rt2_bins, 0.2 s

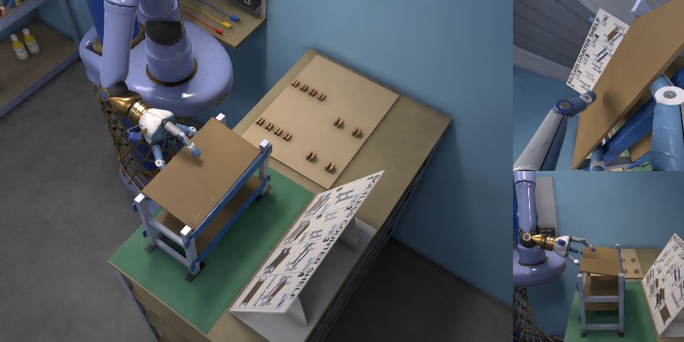R 404 -285 261, 97 3 -26, -26 1 -97, 90, tips 0 -13 150, 74 25 146, -60 31 148. Base. Camera 938 -774 1259, -32 45 -83, 81 59 1

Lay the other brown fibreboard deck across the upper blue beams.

0 127 128 127 128 153 129 95 128 128 128 129 127 128 128 128 128 128 128 128
